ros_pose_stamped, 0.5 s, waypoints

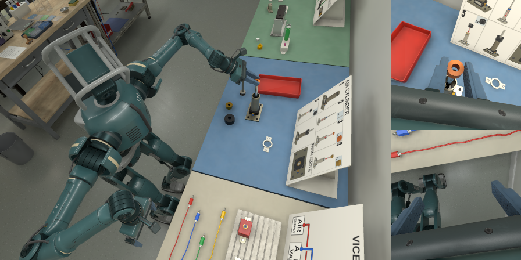R 304 -373 1045, 0 0 -100, 0 -100 0, 110. L 560 333 1082, 81 11 -57, 13 -99 0, 26. Base. Camera 630 -493 1844, -28 53 -80, 95 29 -14
right_pose: {position: {x: 0.3036, y: -0.3728, z: 1.0448}, orientation: {x: 1.000, y: 0.000, z: 0.000, w: 0.000}}
right_gripper: {position: 0.1100}
left_pose: {position: {x: 0.5604, y: 0.3328, z: 1.0817}, orientation: {x: -0.885, y: -0.058, z: -0.461, w: 0.031}}
left_gripper: {position: 0.0255}
base: {forward: 0.0000, left: 0.0000, turn_left: 0.000}

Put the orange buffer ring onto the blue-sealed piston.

right_pose: {position: {x: 0.3034, y: -0.3725, z: 1.0451}, orientation: {x: 1.000, y: 0.000, z: 0.000, w: 0.000}}
left_pose: {position: {x: 0.5610, y: 0.3321, z: 1.0752}, orientation: {x: -0.885, y: -0.057, z: -0.462, w: 0.030}}
left_gripper: {position: 0.0002}
base: {forward: 0.0000, left: 0.0001, turn_left: 0.000}
